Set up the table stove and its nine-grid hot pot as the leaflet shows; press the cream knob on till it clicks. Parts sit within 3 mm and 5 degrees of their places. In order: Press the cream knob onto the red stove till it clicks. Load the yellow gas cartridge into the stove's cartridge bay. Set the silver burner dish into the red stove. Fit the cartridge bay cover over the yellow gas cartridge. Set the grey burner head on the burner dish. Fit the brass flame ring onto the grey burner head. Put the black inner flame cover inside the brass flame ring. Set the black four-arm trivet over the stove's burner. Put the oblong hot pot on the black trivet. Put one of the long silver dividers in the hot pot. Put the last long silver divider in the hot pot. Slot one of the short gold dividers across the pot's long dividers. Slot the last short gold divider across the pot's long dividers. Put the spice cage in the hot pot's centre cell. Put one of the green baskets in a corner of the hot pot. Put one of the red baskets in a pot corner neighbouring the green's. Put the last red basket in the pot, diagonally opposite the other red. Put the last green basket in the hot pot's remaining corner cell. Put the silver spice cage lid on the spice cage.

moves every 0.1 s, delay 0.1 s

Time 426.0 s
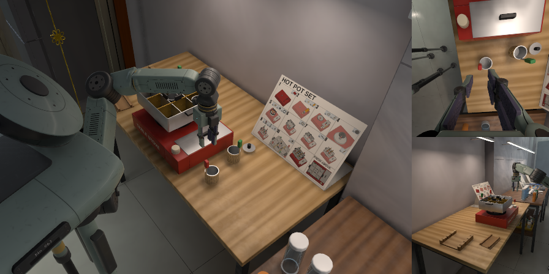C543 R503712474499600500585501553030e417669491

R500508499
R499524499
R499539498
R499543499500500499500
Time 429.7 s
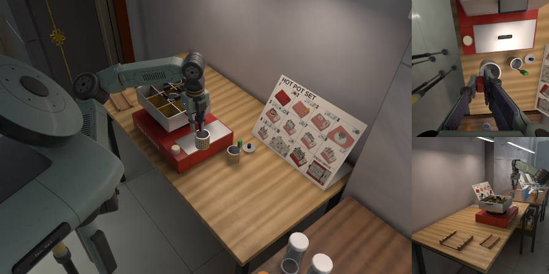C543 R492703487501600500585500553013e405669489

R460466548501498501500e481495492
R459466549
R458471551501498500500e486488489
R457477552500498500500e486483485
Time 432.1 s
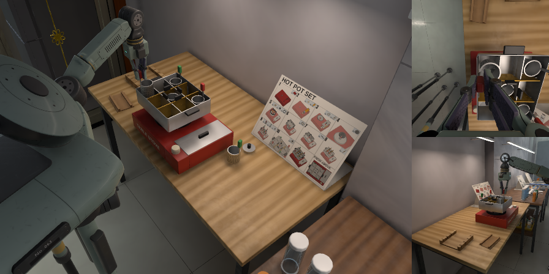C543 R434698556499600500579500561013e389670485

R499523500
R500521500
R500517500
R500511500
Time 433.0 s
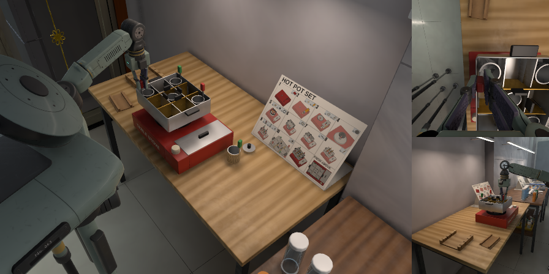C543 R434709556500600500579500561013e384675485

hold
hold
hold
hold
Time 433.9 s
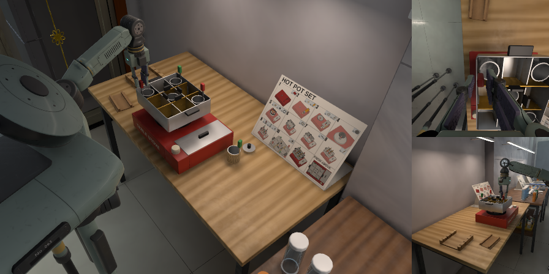C543 R434703556500600500579500561024e386673485

R510467495500504500500
R519476490500507500500
R528490485500511500500
R538506480500515501500
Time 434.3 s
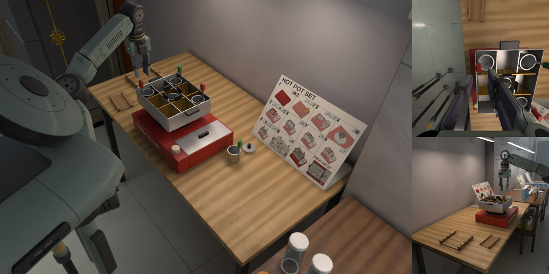C543 R438691553500600500582500557030e392667485

R548516475500518500500
R552520472500519500500
R554521471499520500500
R554520471499521500500
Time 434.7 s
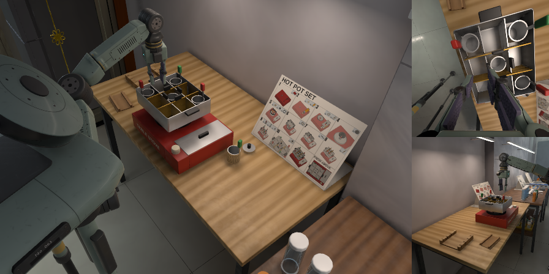C543 R456696544499600501593500536030e395668486

R555520471499521499500
R555519471500521499500
R555519471500521499500
R555519471500521499500e532512511
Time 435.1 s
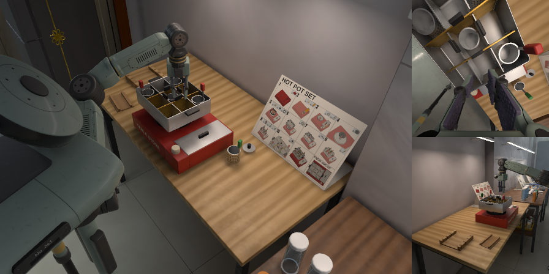C543 R479704532499600500600501506030e404671490

R556520470500522499500
R556519470500521499500
R556519469500521500500
R556520470500521500500
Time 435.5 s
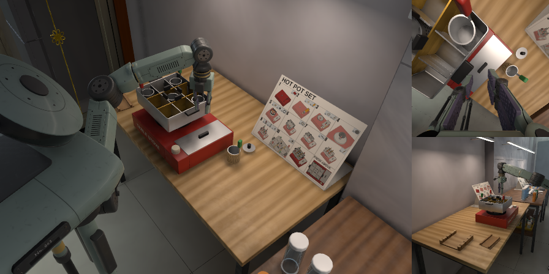C543 R501712520500600501597500476030e418676494

R556520470500521499500
R554523471499521499500
R550525473500519499500
R540526479500515499500
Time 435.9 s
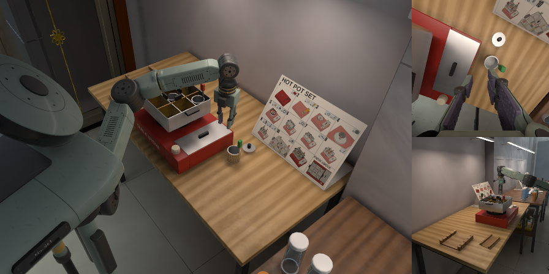C543 R524720507500600500586500449030e437680494

R526525487500510499500
R512519494500505499500
R505511498
hold
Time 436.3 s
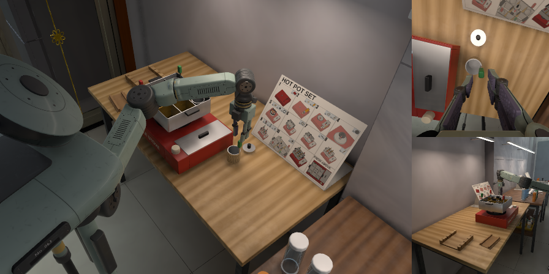C543 R536730501500600500576500436030e447685493

R500500500500500500500
hold
hold
R499508501
R499517501
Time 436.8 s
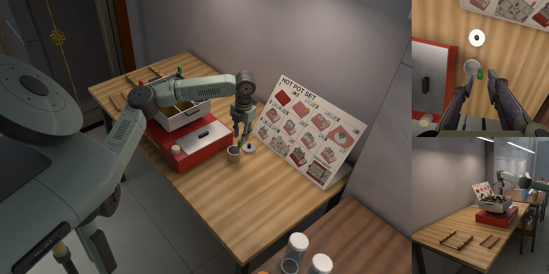C543 R537731501500600500576500435030e448685493

R499524501
R500524500
R500520500
R500514500
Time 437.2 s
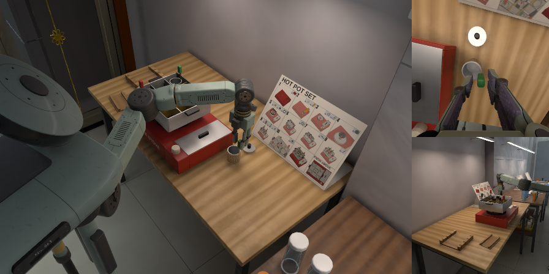C543 R536740501500600500576500435030e447689494

R500508500
hold
hold
R500499500500500500470
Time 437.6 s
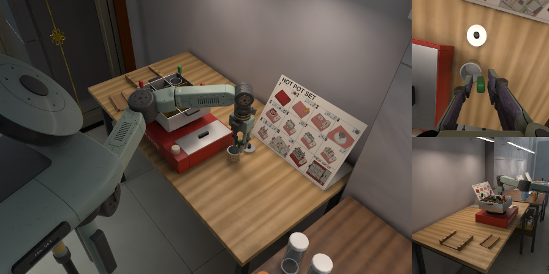C543 R536743501500600500576500435030e446691495

hold
R500500500
hold
hold
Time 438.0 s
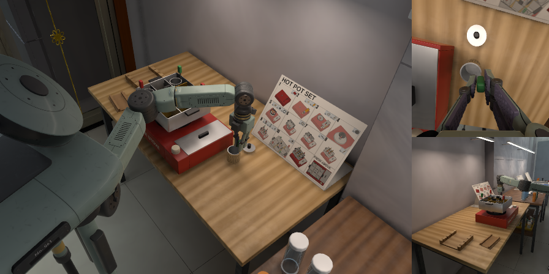C543 R536743501500600500576500435014e446691495

hold
hold
hold
R499486500
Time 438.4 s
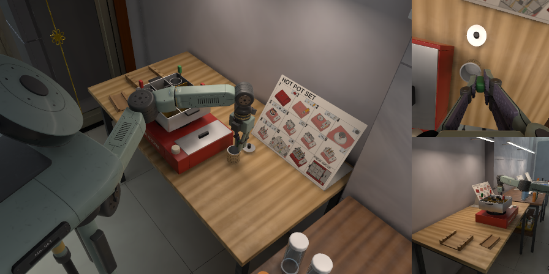C543 R536743501500600500576500435013e446691495

R498470501500501500500
R493452502501505500500
R486442503500509500500e495477495
R478438506500514501500
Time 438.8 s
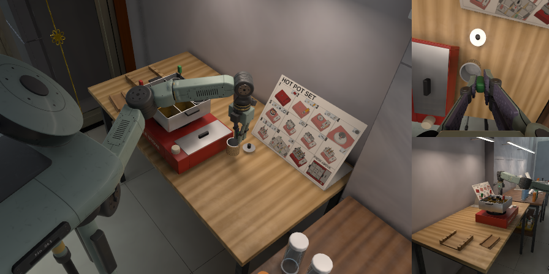C543 R535729502500600501573500432013e446686494

R472438508500518501500
R468440509500522500500
R465444510500524500500
R458449512500529501500
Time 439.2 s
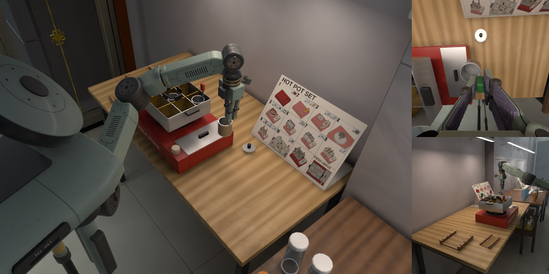C543 R523704505501600500553500415013e440676492

R452458513500532501500
R448469514500535501500e462489499
R447480514500536501500e457489497
R445489515500537501500e453491496
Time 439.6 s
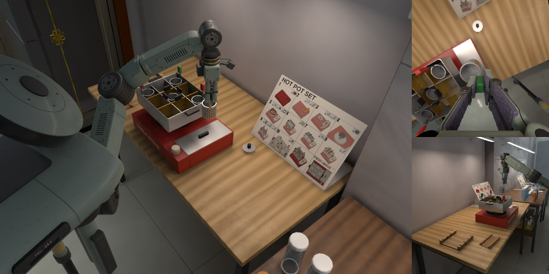C543 R503689510501600501510501400013e427669491

R446495515499536501500e454496495
R446499516499536501500e455498494
R447500515499536501500e457499492
R448500514500536501500e458500490
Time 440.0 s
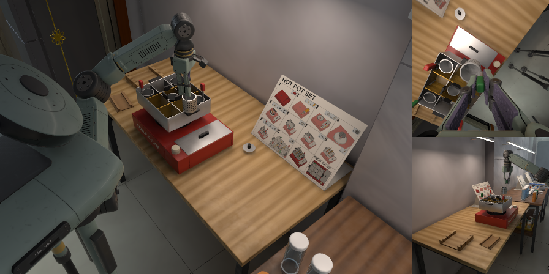C543 R481686516500600500460500409013e408667489

R449501513500535500500e461501489
R459504511500528500500e469503491
R470505509500520501500e479505494
R486504505500511501500e491503498
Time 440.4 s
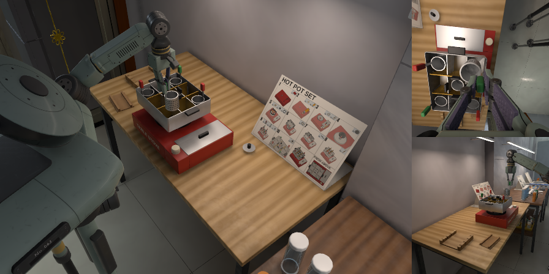C543 R462687521501600500424501435013e392668485

R495503502
hold
hold
hold
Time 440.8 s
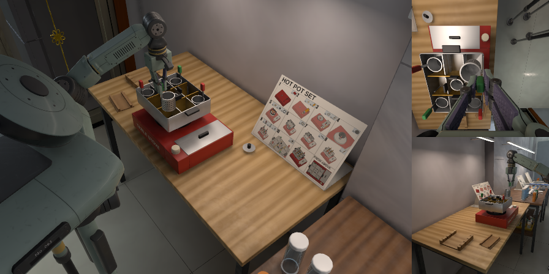C543 R460688522500600500420500440013e389669484

R500509499
R500517498
R500523499
R500523500
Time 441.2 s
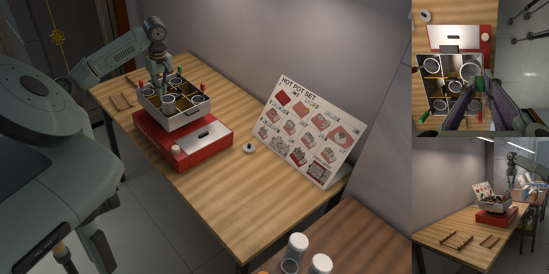C543 R460693521500600500420500440013e388670485

R500523500
R500522500500501500500
R500523500
R500521500e494502498
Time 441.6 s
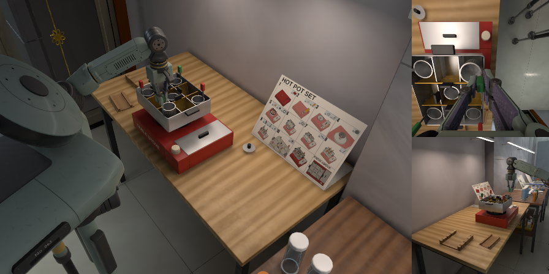C543 R460703521500600500420500440013e385675486

R500517500e495496496
R500510499e496493495
R500505499500500500500
hold
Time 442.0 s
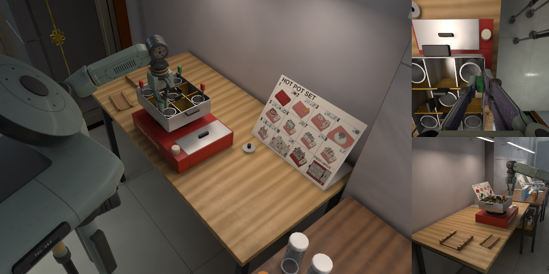C543 R460709521500600500420500440013e383675485

hold
R500500501500500500511
hold
hold
hold
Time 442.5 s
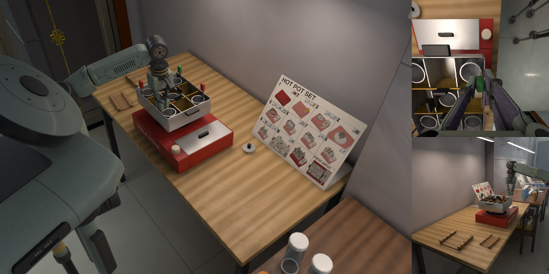C543 R460709522500600500420500440019e382675484

hold
hold
R500494500
R500484500
R500474499
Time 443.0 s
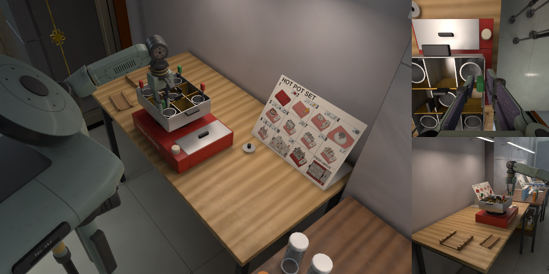C543 R460708522500600500420500440024e383674484

R501468499
R504466500500500500508
R511467500
R520478500500499500500
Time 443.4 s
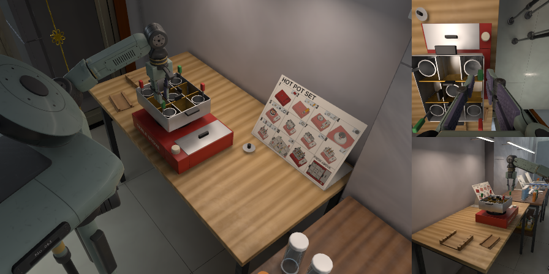C543 R461696521500600500420500440025e386669483

R531495500
R541512500500499501500
R549526500500499500500
R555534500500498500500
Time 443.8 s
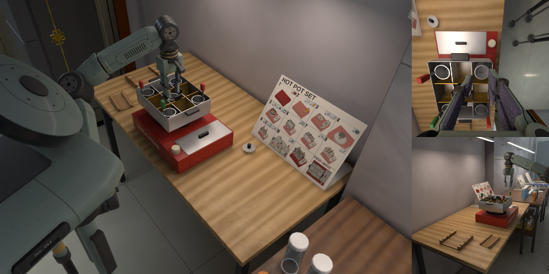C543 R472692521499600500421499439032e398666486

R558538499
R558537499501498499500
R558537499
R558537500501499499500
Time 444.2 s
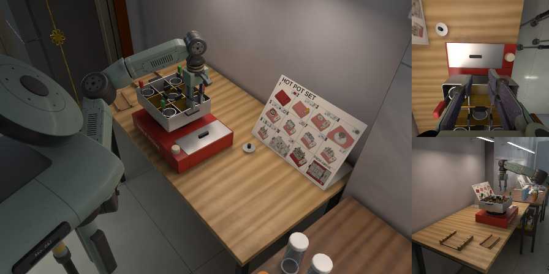C543 R495707521499600499422499437032e414671492

R559538500500499499500
R558538499500498499500
R559538499501498499500
R558539500
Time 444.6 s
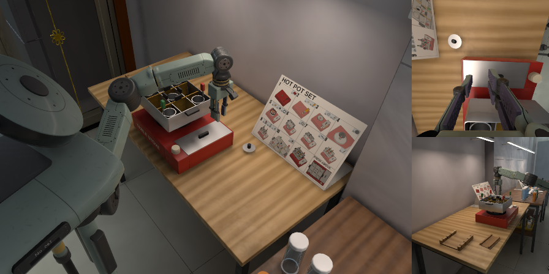C543 R519722521499600499423499436032e435679494

R556541500501499499500
R550546500501498499500
R542549500
R529547500
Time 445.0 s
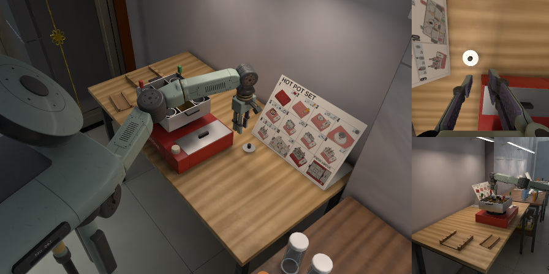C543 R541738521499600499425499434032e458688490

R516540500
R506526501
R502513501
hold
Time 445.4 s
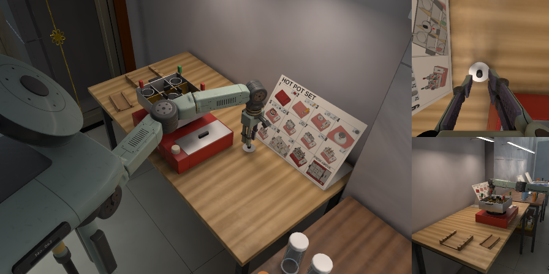C543 R549754520499600500425499434032e466697488

hold
hold
R500500500
R500502500
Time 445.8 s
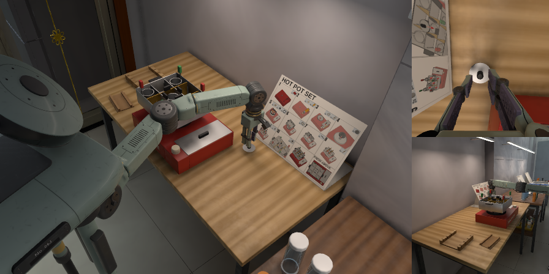C543 R550755521500600500425500434032e465697488

R500508500
R500515501
R500517501
R500514500
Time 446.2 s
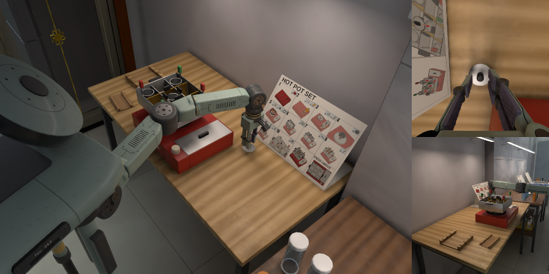C543 R550759521500600500425500434032e465699488

R500508500
hold
R500500500500499500500
R500500500500499500474
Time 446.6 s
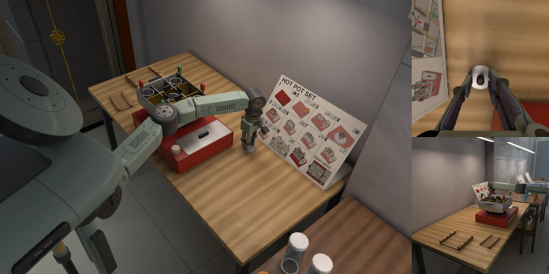C543 R550762521500600500425500434032e465701488

R500500500500500500500
hold
hold
hold
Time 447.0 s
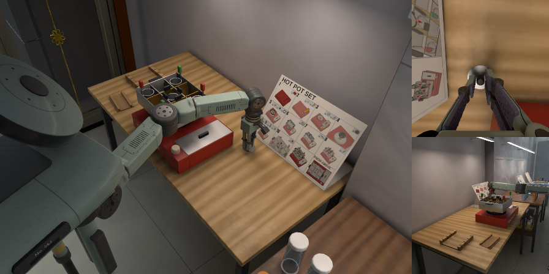C543 R550762521500600500425500434015e465701488

hold
hold
hold
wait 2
R499486500
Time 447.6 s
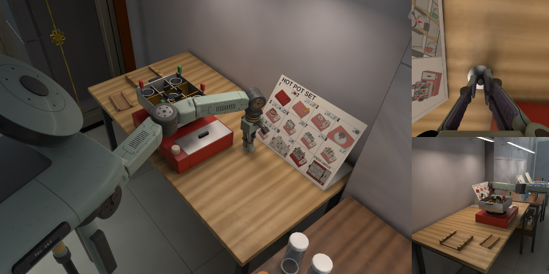C543 R550762521500600500425500434014e465701488

R498470500
R491452499500499500500
R482445498500498500500
R471441498500497500500
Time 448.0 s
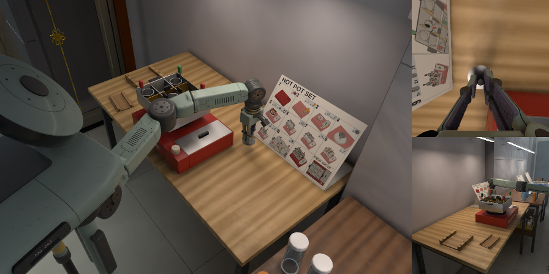C543 R547749520500600500426500433014e464695488

R461444498499497500500
R452450500499496501500
R446454502499495501500
R445458505499495501500
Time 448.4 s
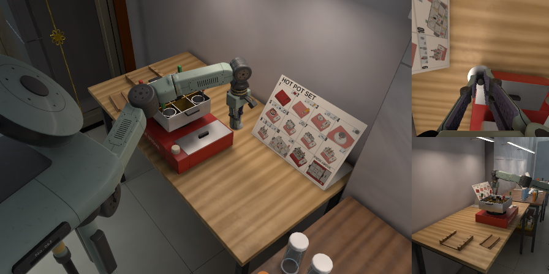C543 R531727520501600501429501429014e448683492

R444459509499495501500
R444459513499494501500
R444461517499494501500
R442465523499494500500
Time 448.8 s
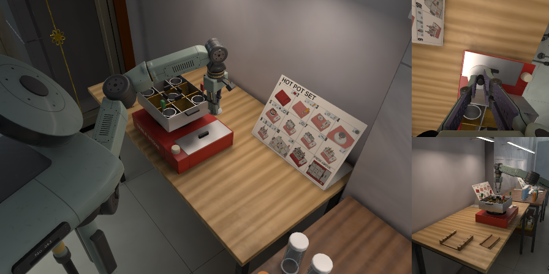C543 R508710524500600501435501424014e429673493

R443474527499494500500
R442483535500494501500
R445493538500494501500
R448502543500494501500
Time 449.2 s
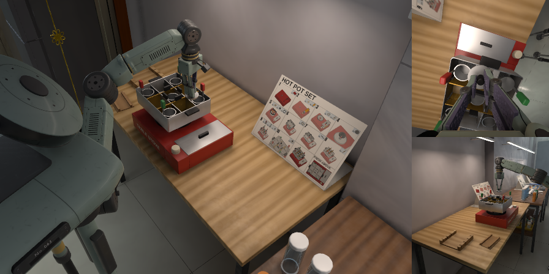C543 R485700536500600500441500419014e414669491

R455507541500494500500
R465510535500496500500
R478510524501497500500
R489507513
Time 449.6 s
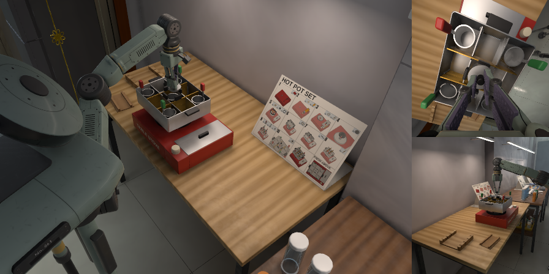C543 R468703551501600499447500415014e408672491

R496504505
hold
hold
R501500500
hold
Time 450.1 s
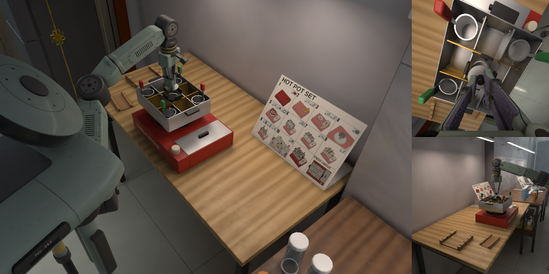C543 R466704554500600500448500415014e407673492

hold
hold
R500510500500500501500
R500519500
R500521500
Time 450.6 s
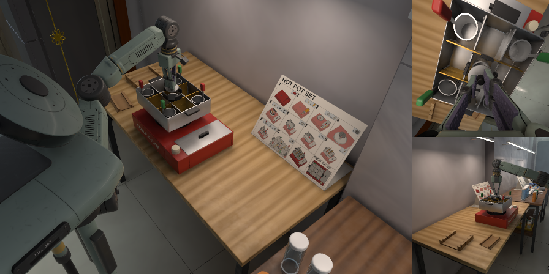C543 R467707554499600500448500415014e407673492

R500515500
R500512499
R500512500
R500511500e498501501
